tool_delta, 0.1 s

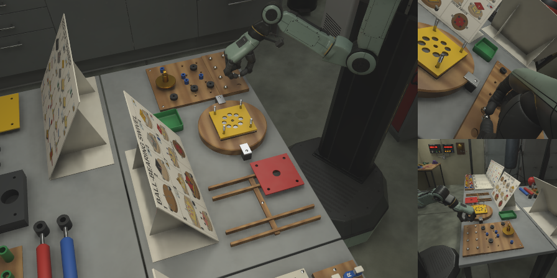R 93 1018 1208, -1 100 0, -94 -1 -34, 2, tips 22 40 128, 25 69 131, 8 53 80, -13 49 71. Base. Camera 1071, -1 75 66, 100 2 0

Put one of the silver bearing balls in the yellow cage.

R533524473501500488498t501506498i501494497m500500497r500501497 B500500500
